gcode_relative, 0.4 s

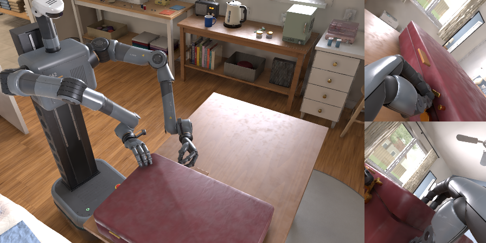R 596 26 94, 75 -25 -62, 59 -19 79, 66, tips 17 6 124, 27 88 125, 6 88 124, -16 89 121. L 703 136 85, 16 -97 -18, -98 -17 6, 0, tips 15 -42 122, 24 -49 124, 6 -62 126, -13 -49 121. Base. Camera 1357 -538 1054, -54 57 -62, 73 68 -2

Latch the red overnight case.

T1 G91 G1 X0.0 Y0.0 Z0.0 A0.0 B0.0 C0.0 S61.8
T2 G91 G1 X-5.7 Y-1.0 Z4.4
T2 M100 (thumb) -0.4 -1.4 -1.2
T2 M100 (index) 0.0 1.2 -0.2
T2 M100 (middle) 0.0 1.7 -0.9
